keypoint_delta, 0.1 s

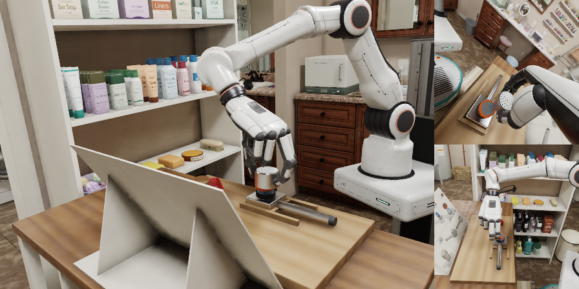R 102 315 800, -2 100 -2, 75 0 -66, 50, tips 21 30 176, 34 102 178, 9 102 178, -14 61 79, -31 59 72. Base. Camera 446, -2 28 96, 100 6 0

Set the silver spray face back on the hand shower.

R497500529511501491496501517t502522496i498488498m500489497r500500500l501500500 B500500500
